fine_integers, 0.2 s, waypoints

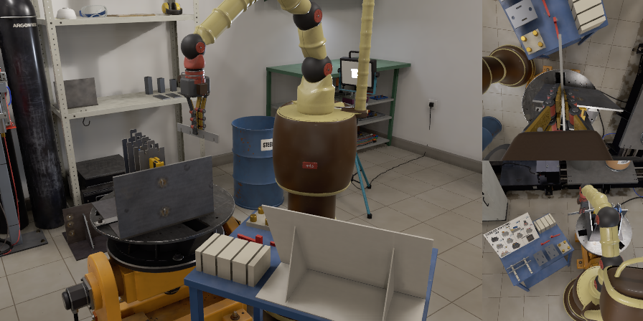R 539 -367 1013, 1 0 -100, 83 -55 1, 4. Base. Camera 1953 131 1439, -91 -22 -34, -23 97 -1
53856,-36688,101272,27650,14847,99,446,0,0,0

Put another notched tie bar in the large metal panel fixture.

52773,-43400,102090,27832,14317,-7,2,-5,-22,-3
